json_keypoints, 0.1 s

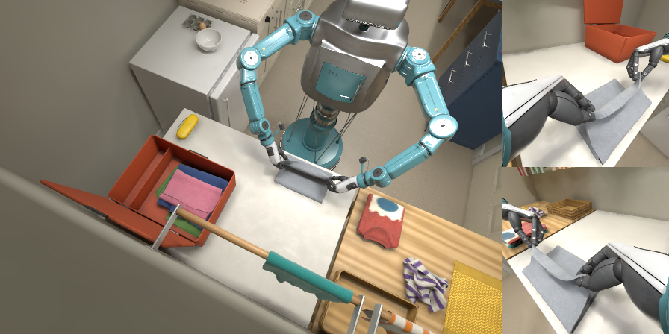R 547 -69 93, -33 60 -73, 93 34 -13, 0, tips 14 40 125, 21 52 126, 3 52 125. L 548 142 95, -32 -61 -72, -93 33 13, 0, tips 13 -36 126, 22 -50 126, 5 -50 124. Base. Camera 1135 9 1278, -38 -17 -91, -44 90 2
{"right": {"points": [586.6, -141.0, 180.6, 537.9, -72.0, 94.8, 556.5, -65.1, 92.1], "thumb": [13.6, 40.0, 124.7], "index": [21.4, 51.8, 126.0], "middle": [3.1, 51.9, 124.9]}, "left": {"points": [585.8, 215.3, 181.6, 538.3, 145.0, 96.1, 557.0, 138.3, 93.5], "thumb": [13.4, -36.2, 125.6], "index": [22.1, -49.9, 125.5], "middle": [5.1, -50.3, 124.1]}, "base": [0.0, 0.0, 0.000]}

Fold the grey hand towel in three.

{"right": {"points": [602.5, -140.4, 160.5, 550.5, -71.7, 76.3, 569.0, -64.9, 72.9], "thumb": [19.4, 72.2, 109.4], "index": [18.8, 29.3, 115.2], "middle": [4.6, 42.2, 119.6]}, "left": {"points": [600.9, 215.5, 161.7, 551.1, 145.3, 77.5, 569.7, 138.7, 74.4], "thumb": [18.9, -70.8, 109.6], "index": [18.8, -27.9, 115.1], "middle": [5.1, -43.0, 120.2]}, "base": [0.0, 0.1, 0.000]}
